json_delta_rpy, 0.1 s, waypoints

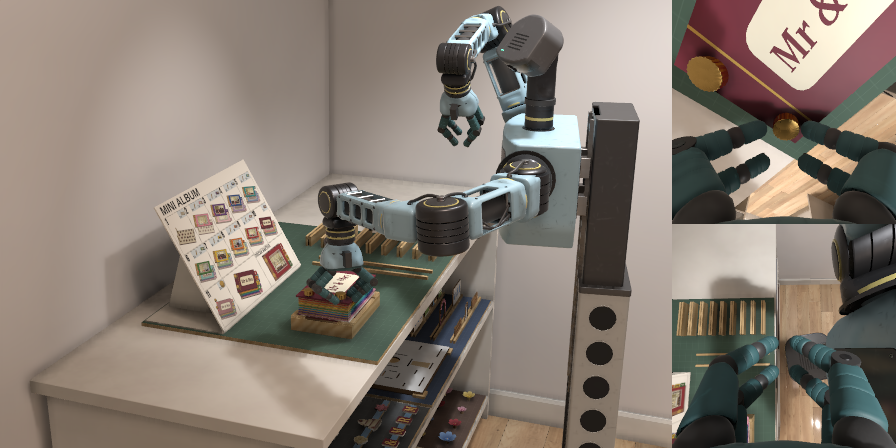R 223 -100 1178, -7 -47 -88, -99 15 0, 11, tips 19 -13 130, 19 14 131, -19 14 131, -19 -14 131. L 424 295 903, -5 8 -100, -86 -50 0, 29, tips 19 22 109, 19 -22 110, -19 -21 109, -19 22 109. Base. Camera 57 2023 1669, 20 -93 -32, -98 -21 0

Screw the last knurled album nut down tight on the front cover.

{"right": {"rotation": {"roll": 0.2, "pitch": 0.1, "yaw": -0.2}, "grip": 0.09, "index": {"index_x": 0.0, "index_y": 0.1, "index_z": 0.0}, "middle": {"middle_x": 0.0, "middle_y": -0.5, "middle_z": -0.1}, "ring": {"ring_x": 0.0, "ring_y": 0.6, "ring_z": 0.1}}, "left": {"position": {"x": -9.6, "y": -13.0, "z": 0.3}, "rotation": {"roll": 0.0, "pitch": 0.1, "yaw": 48.7}, "thumb": {"thumb_x": 0.0, "thumb_y": -0.1, "thumb_z": -0.1}, "index": {"index_x": 0.0, "index_y": 0.2, "index_z": -0.1}, "middle": {"middle_x": 0.0, "middle_y": 0.7, "middle_z": -0.7}, "ring": {"ring_x": 0.0, "ring_y": 0.1, "ring_z": -0.6}}, "base": {"forward": 0.0, "left": -0.1, "turn_left": 0.0}}
